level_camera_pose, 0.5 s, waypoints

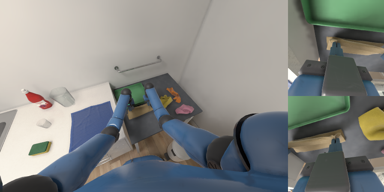R 46 784 512, 3 100 -7, 94 0 33, 2. L -130 785 452, 2 100 -7, 94 0 33, 2. Base. Head -10 52. Camera 1635, 0 79 61, 100 0 0
R511696378503600493594500533002 L467696363502600493594500533002 B500500500 E500500

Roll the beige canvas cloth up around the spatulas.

R510698382502600496595500533004 L466699367502600496594500533003
